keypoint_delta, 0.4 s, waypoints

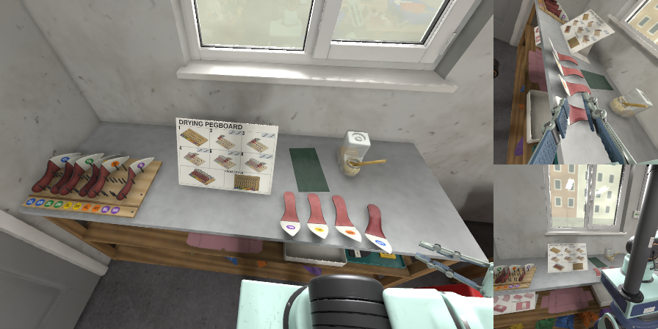R 534 622 197, -65 38 65, 17 -76 62, 28. Base. Head 6 49. Camera 762, 0 75 66, 100 0 0

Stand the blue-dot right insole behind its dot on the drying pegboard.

R497563500498498500498498500 E499500
